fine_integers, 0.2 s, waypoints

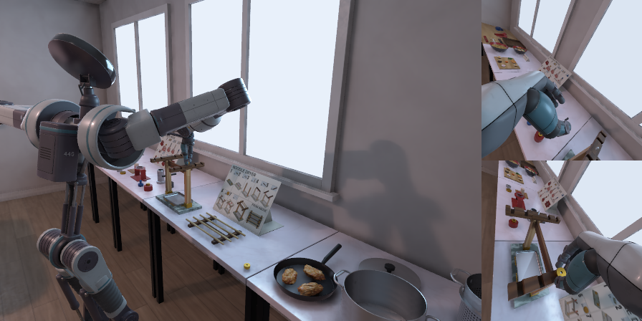R 628 4 1108, 0 1 -100, 86 50 0, 18, tips 21 37 153, 34 75 155, 9 76 154. L 616 430 1230, 58 -58 -58, -70 -71 0, 47, tips 21 -24 153, 30 -91 155, 6 -91 154. Base. Camera -675 -1155 1577, 83 50 -26, 53 -85 3
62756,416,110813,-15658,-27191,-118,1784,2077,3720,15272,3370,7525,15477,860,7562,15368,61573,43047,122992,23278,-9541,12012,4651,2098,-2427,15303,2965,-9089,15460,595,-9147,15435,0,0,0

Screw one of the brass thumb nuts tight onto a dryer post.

62782,523,110756,-20771,-23581,-89,251,2326,5319,14872,3220,6626,15176,853,6924,15177,61550,43121,122983,23272,-9538,12015,4634,2096,-2438,15304,2962,-9085,15461,598,-9139,15431,9,-16,-3
